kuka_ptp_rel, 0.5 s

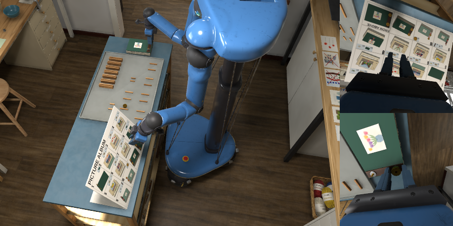R joints 35 0 103 0 -103 153, 372 -421 56, 0 0 -100, -14 -99 0, 31. L joints 49 -6 133 23 -106 -39, 371 422 210, 50 0 -87, 0 100 0, 22. Torso joints 802. Base. Camera 155 1089 1510, 3 -54 -84, -100 -6 1

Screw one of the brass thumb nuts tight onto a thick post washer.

R: PTP_REL {A1 0.23, A2 0.41, A3 -0.43, A4 -0.04, A5 -0.03, A6 -63.43}
